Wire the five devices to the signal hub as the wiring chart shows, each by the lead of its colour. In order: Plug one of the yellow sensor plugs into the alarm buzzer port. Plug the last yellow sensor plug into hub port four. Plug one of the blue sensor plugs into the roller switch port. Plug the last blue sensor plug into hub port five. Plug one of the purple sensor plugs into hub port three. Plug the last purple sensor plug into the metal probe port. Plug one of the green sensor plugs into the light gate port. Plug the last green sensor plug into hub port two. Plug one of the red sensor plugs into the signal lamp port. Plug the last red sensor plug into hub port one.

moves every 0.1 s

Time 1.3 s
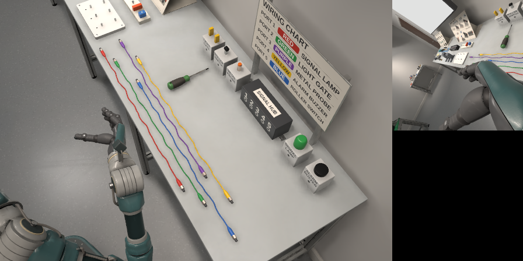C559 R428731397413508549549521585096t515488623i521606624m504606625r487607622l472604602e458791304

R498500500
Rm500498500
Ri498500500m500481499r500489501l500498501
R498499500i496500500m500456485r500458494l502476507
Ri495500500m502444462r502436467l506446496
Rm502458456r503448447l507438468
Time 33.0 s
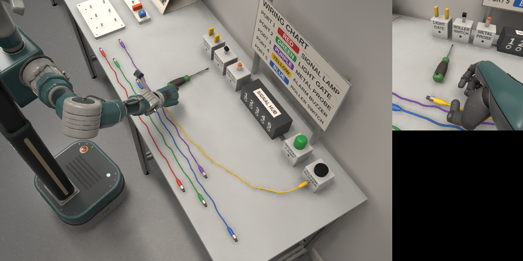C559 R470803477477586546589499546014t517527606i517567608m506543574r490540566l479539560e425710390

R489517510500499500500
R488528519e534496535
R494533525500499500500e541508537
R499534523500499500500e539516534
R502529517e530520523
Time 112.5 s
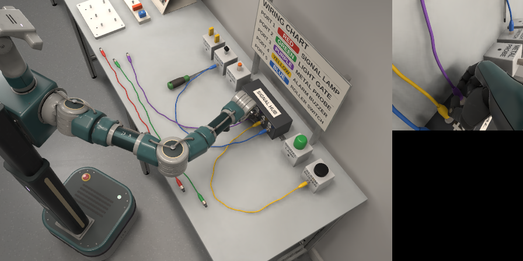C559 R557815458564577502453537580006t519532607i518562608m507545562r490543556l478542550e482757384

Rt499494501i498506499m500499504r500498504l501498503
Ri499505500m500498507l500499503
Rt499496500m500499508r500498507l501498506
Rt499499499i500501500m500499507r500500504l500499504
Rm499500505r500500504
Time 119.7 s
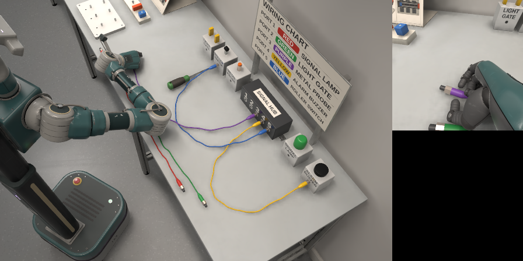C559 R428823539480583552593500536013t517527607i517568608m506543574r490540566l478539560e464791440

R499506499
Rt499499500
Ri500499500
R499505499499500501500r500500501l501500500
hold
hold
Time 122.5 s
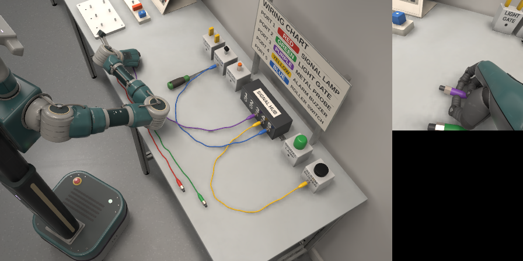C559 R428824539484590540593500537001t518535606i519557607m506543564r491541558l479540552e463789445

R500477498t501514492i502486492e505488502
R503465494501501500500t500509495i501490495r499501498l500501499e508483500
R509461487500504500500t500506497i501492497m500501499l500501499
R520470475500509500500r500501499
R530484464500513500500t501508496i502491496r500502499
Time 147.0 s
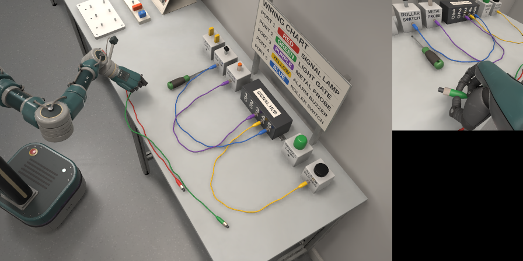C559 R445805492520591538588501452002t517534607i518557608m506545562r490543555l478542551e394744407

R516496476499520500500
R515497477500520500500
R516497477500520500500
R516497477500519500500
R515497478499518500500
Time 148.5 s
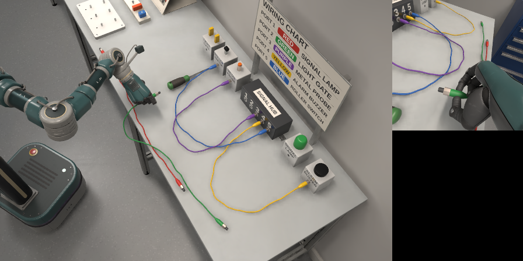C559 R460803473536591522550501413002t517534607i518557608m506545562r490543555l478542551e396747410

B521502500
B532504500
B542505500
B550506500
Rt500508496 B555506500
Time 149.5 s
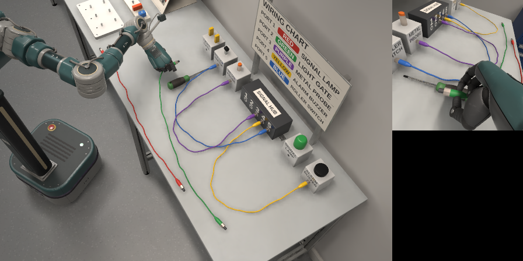C559 R478803513536591522550501413002t516534607i518557608m506545562r490543555l478542551e415747452

B543505500
B534504499
B524503500
B512502500
hold
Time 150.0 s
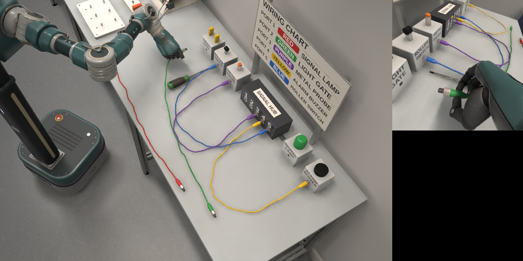C559 R485803530536591522550501413002t516534607i518557608m506545562r490543555l478542551e421746467

hold
hold
hold
hold
hold
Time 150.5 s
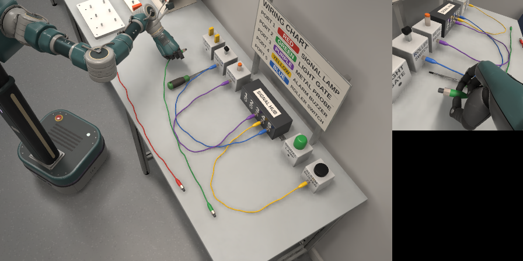C559 R485803529536591522549501413002t516534607i518557608m506545562r490543555l478542551e421747467

hold
hold
R506506504500502500500
R514513510500504499500
R523523517500507499500
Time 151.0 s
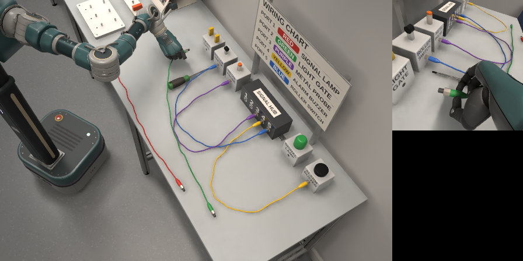C559 R488805531536591521547501412002t516534607i518557608m506545562r490543555l478542551e423750470

R528526520500509498500
R528525520500508498500t500509495i502490494
R525519517501507498500t500511494i502488493
R520510513t501513493i503487492
R516503509t504515492i503486492
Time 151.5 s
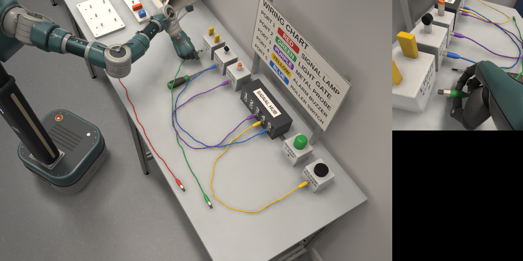C559 R502816540540590517536502407002t515534607i519557608m506545562r490543556l478542551e429764485

R509499505t504514493i501487493
Rt503509496i502491496
hold
hold
hold
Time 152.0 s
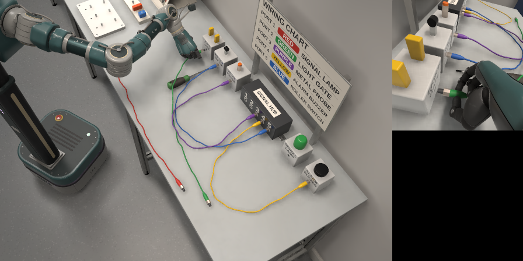C559 R504816541540590517536502407002t516534607i520557608m506545562r490543556l478542551e430766487

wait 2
R500499500500501500500
R502500501
R503500502499501500500
R503500502
R503499502500501499500
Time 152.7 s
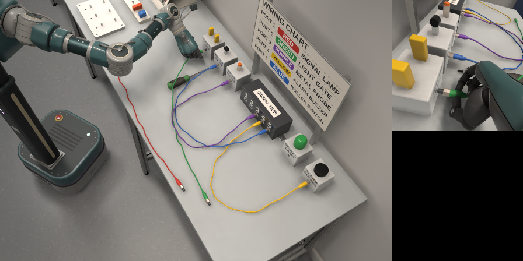C559 R506817542540590516535501406002t516534607i519557608m506545562r490543556l478542551e430767490

R503499502
hold
R501499501500500500500t502511495i501490494
Rt503512494i502488493
Rt503514493i502487492
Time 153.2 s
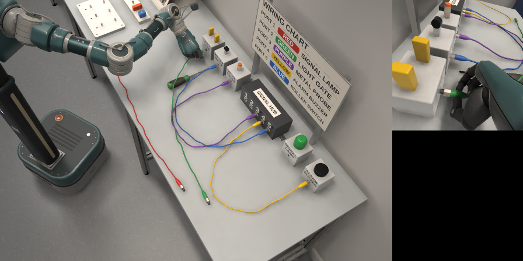C559 R507817542541590516534501406002t515534607i518557608m506545562r490543556l478542551e431767491

Rt504516491i503485491
R501499502t504519489i504483489
R504500505i504482488
R506500508
R507500509
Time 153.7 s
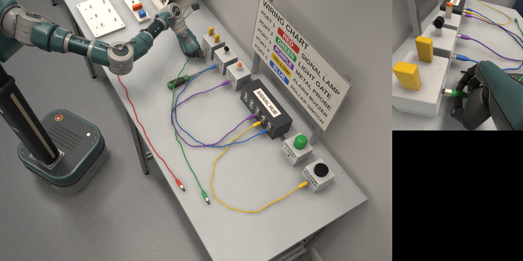C559 R508817543541590515534501406001t514535606i519556608m506545562r490543556l478542551e431768492

R507500509
hold
hold
hold
R502500504
R499499501
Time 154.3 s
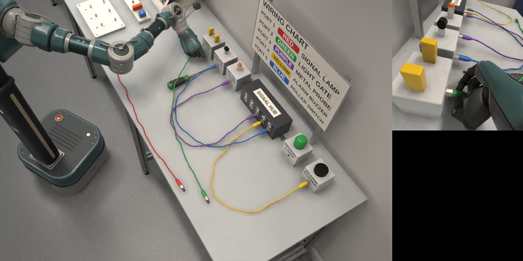C559 R509817543541590515534501406001t513535605i519557608m506545562r490543556l478542551e431769494

R496499498
hold
R497499500
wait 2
Rt503510495i502491495
Rt499500500i500499500
Rt500499500i500501500
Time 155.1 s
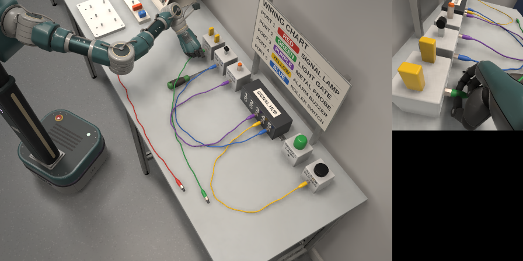C559 R508817543541590516534501406003t515534606i519558608m506545562r490543556l478542551e431768492

Rt500498500
Rt500498499i500501499
Rt500497500i500502499
Rt501492500i499509499m500499504r500498504l500499503
Rt501494500i498510499m500498507
Rt502497500i499507500m500499508r500498507l501498506
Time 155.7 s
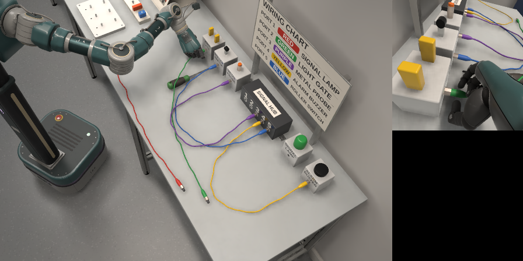C559 R508817543541590516534501406014t515526606i518566607m506544566r490541558l478541553e431768492

Ri500501500m500499507r500500504
Ri500499501m500500505r500500503l500500503
Rr500500502l500500502
Rt501500500r500500502l500500502
Rm500500501r500500502
Rr500500502
hold
Rr500499501
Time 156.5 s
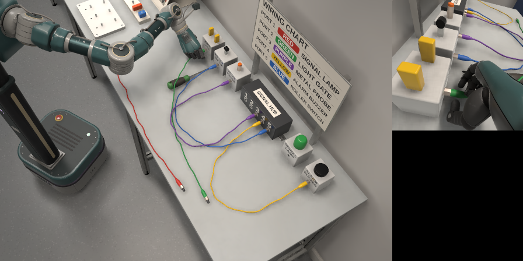C559 R508817543541590516534501406014t517527606i517568608m506543574r490541566l478539559e431768492

R499498499
hold
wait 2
R495489498
R491479495499500500500
R489473490496497501500
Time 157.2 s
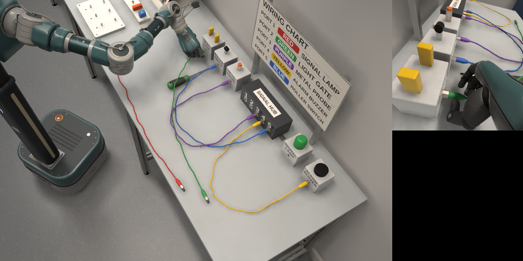C559 R507813542541590515534500406014t517527606i517568608m506543574r490540566l478539559e431767491

R490476487493493503500
R493484486491489504500
R496493486489487505500
R498498485487485506500
R498499485487485506500
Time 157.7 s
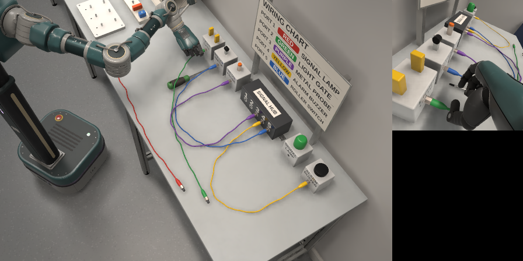C559 R504806535532594507552488415014t517527606i517568608m506543574r490540566l478539559e429761484

R497499486487486505500
R497499486488486505500
R497499486488485505500
R498499485488485505500
R497499486487486505500
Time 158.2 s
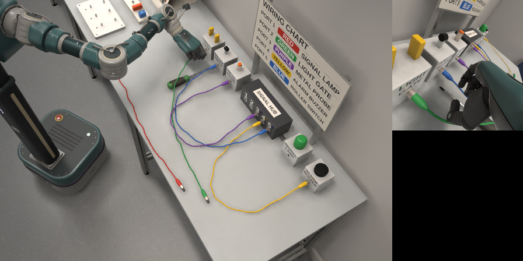C559 R503807528525597494571478433014t517527606i517568608m506543574r490540566l478539559e427757478

R497499486487486505500
R497499486487486505500
R497499486488486505500
R497499486488486506500
R497499486488485506500
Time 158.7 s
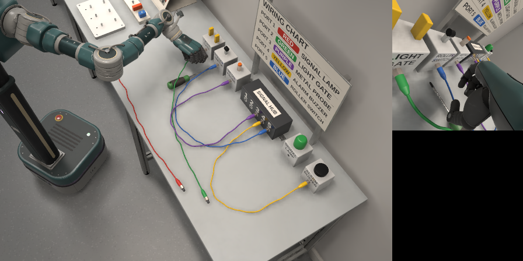C559 R502807520519595476588473461014t517527606i517568608m506543574r490540566l478539559e424753472

R497499485487485505500
R496500485487486505500
R496500486487486505500
R496499486488486505500
R496499486488485505500
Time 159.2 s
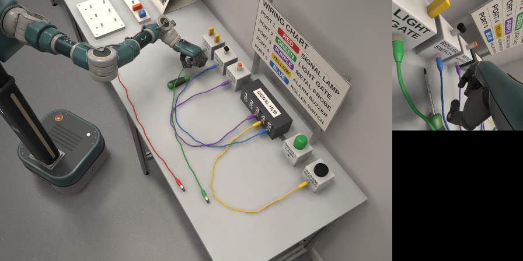C559 R501807513519590461596475488014t517527606i517568608m506543574r490540566l478539559e421747467

R496500486488486505500e494492492
R497500486488486505500e493493491
R497500486488486506500
R496499485487486506500
R495500486487486505500
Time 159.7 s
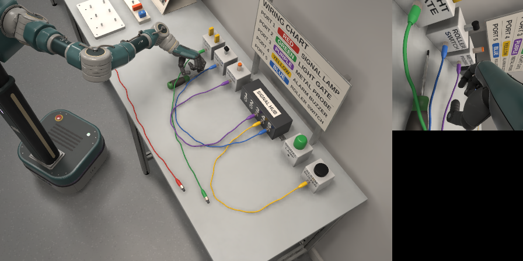C559 R500806505523581445597486520014t517527606i517568608m506543574r490540566l478539559e417742463

R496500487489486505500
R496500487490488504500
R497499490492491503500
R497500494494494502500
R498500497
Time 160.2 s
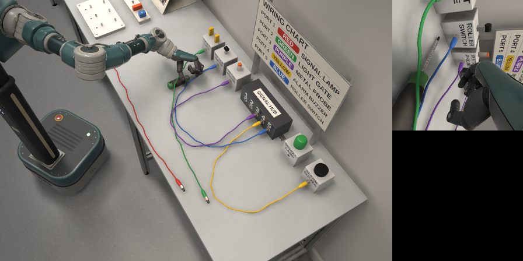C559 R499806499529572437592497539014t517527606i517568608m506543574r490540566l478539559e414737460

R499499499499499501500
hold
R499499500
hold
B498499500
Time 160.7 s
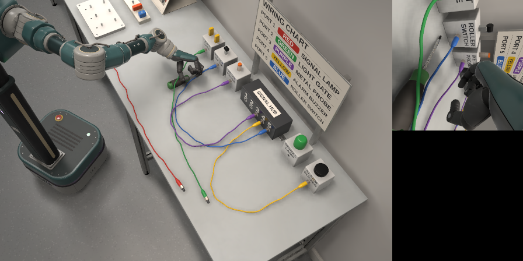C559 R499806499529572437592499540014t517527606i517568608m506543574r490540566l478539559e414737460

B493495500
B485490500
B477485501
B469480501
B462475501
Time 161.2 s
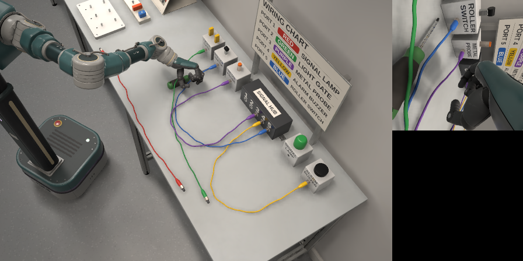C559 R500806487529572437591499540014t517527606i517568608m506543574r490540566l478539559e415736450

B455470500
B450467500
B446464501
B442462501
B439459501
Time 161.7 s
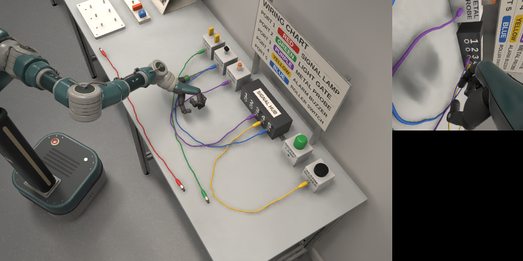C559 R502807455529572437591499541014t517527606i517568608m506543574r490540566l478539559e417737420

B438459501
B438458501
B438459501
B440460501
B443462502
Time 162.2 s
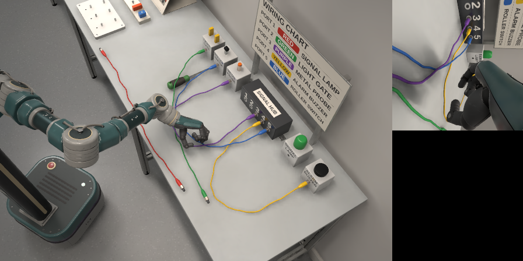C559 R504807418529572437591499541014t517527606i517568608m506543574r490540566l478539559e419737383

B447465501
B451468501
B457472501
B464476501
B471480501
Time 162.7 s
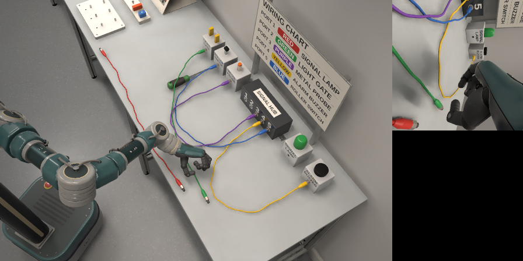C559 R505806392530572438591498541014t517527606i517568608m506543574r490540566l478539559e421737355

B478485500
B486491500
B494496500
hold
hold
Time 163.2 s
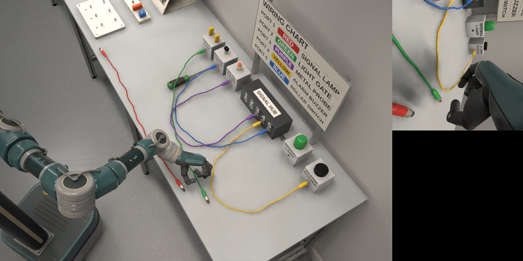C559 R506806387530572437591498541014t517527606i517568608m506543574r490540566l478539559e421736347

hold
hold
hold
hold
hold
R502507494
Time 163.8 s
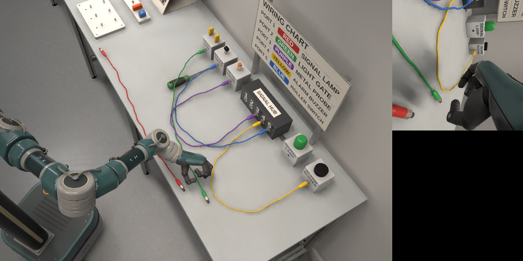C559 R506806387530572437591499541014t517527606i517568608m506543574r490540566l478539559e422737347

R505515488500499500500
R509524482
R509528480500498500500
R506528486
R502523494
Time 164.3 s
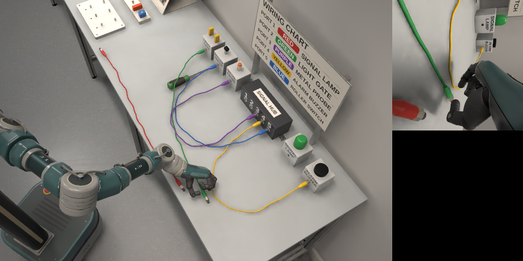C559 R510818379530572438590499543014t517527606i517568608m506543574r490540566l478539559e423738348

R499517500
R499512499
R499507500
hold
Ri500499500
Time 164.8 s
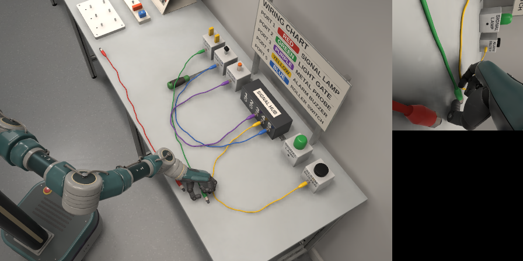C559 R510823379531572438590498543014t517527606i517567607m506543574r490540566l478539559e424740350

hold
Rt501500501
Rt501504501i501496501
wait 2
Rt501503500i501495500
hold
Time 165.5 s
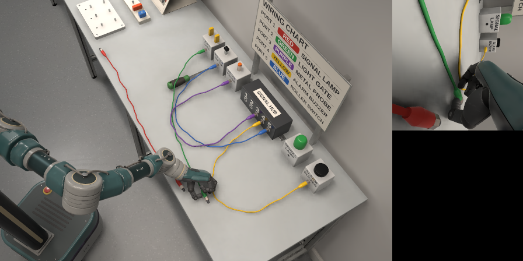C559 R511823379531572438590498543009t517530606i517566608m506543574r490540566l478539559e424740350

Ri501495500
R497504500t501502500i501495500
hold
R497503500t501502500i501495500
R497502500t501502500i501495500
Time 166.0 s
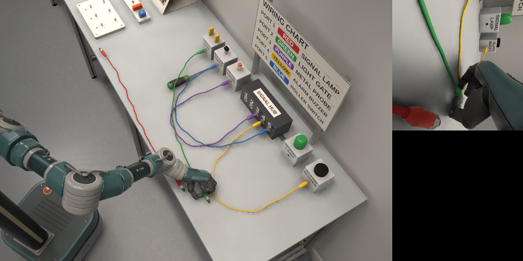C559 R511823379531572438590498543004t517533606i518562608m506543574r490540566l478539559e424740350

R497502500502500502500t500502500
R497502500506500503500t500502500i500495500
R497502499508500505500t500501499i500496498
R497503499508499505500t501508496i502490495m500500497r500500498l501500498
R498503500506499504500t502514492i503485491r500500497
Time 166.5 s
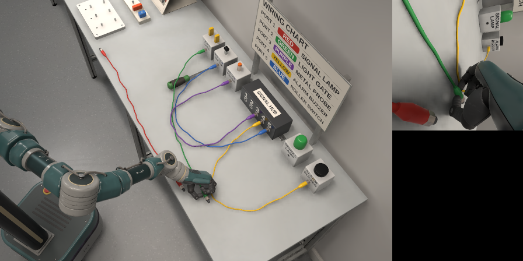C559 R511823379527580447590498544002t517535606i518560607m506543573r490540565l479539558e423738348

R498502500503500502500t502515491i503484491m500500497l501500497
Rm500500497r500500497
Rt502515492m500500497r500500497l500500498
Rm500500497l500500498
R497502501m500500497r500500497l500501498
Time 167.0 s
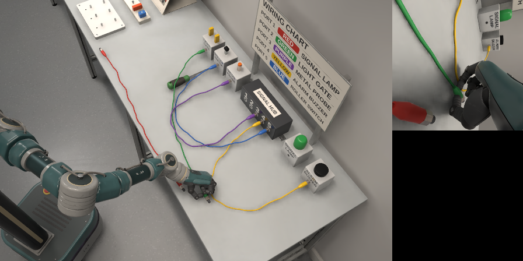C559 R511823379527581448590498543001t518535606i520560608m506543568r490540561l479540555e422738348

R497493501
R498480501t502515491i502483490m500500497r500501497l500501498
R498465501500498501500
R497457503501496502500t501512494i501487493m500500497r500501498l500501498
R495465509503490504500t501507496i502491496m500501498r500501498l500501498
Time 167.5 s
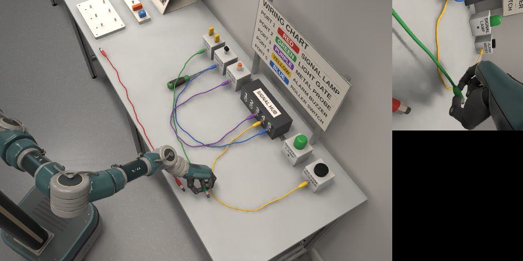C559 R510809380527582450588500547001t518535606i518560608m506543564r490541557l478541552e419732345

R494478515505485505500i502492496
R492490519506482506500m500501499r499501499
R492494520506482507500t501509496i501491495r499502499
R492494521506482507500t501511495i501489494e498497499
R492494521507481507500t502512494i502487493e499501498
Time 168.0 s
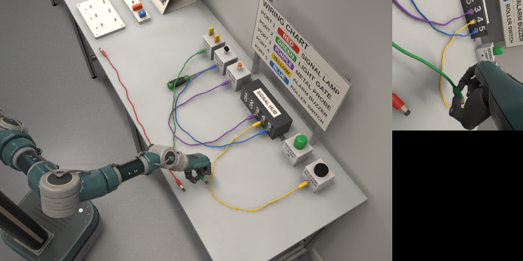C559 R507804390531589467570503572002t517535606i518559608m506545563r490543556l478542551e415727344

R492494520507481507500t501508496i502491496m500501500e499507496
R492494519506481507500t501509495i502491495
R492494521506481507500t501511494i502489494
R491494522506481506500t501513493i502488492
R491494523506480504500t502514492i503486491
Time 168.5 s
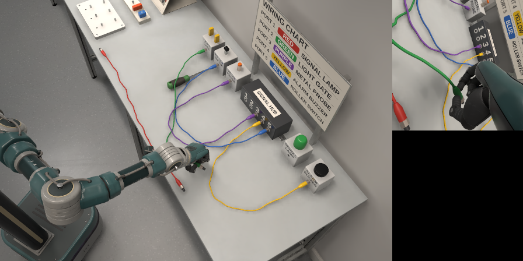C559 R503802401529595486543500590003t517535606i518559608m506546563r490543556l478542551e415733341

R491494523505480503500t502516491i503485490
R491494523503480500500t502515491i503486491
R491494522502480497500t502516491i503485491
R491495522502480494500t502514492i503486491
R491495521502481493500t501512493i501488492
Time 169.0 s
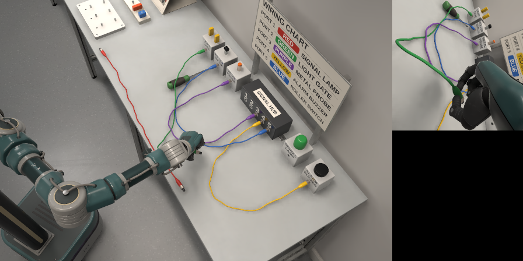C559 R500799412535594501509495599003t517535606i518559608m506546563r490543556l478542551e417741341

R491495521501481492500t501511494i501489493
R491495520501482491500t501508496i501492496
R491495521501482491500
R491495520502482491500i502492495
R491495520502481491500
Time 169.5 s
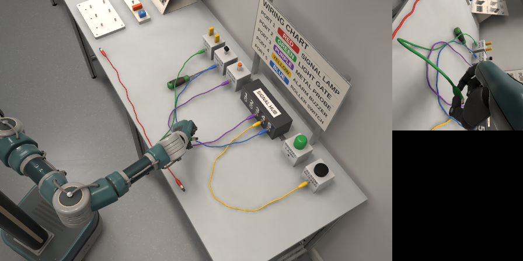C559 R496797423547587516477495597003t518534606i518559608m506546563r490543556l478542551e419745342

R491495519501481492500
R492495519501483492500i501492496
R493496517501485493500
R494497513501488494500i501492495
R495497509500492496500i501492496
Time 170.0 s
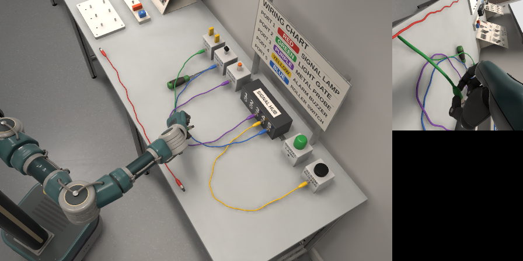C559 R494795432551580530452498588003t518534606i518559608m506546563r490543556l478542551e422748345

R497498504500496498500
hold
hold
hold
B501500500
B507497500
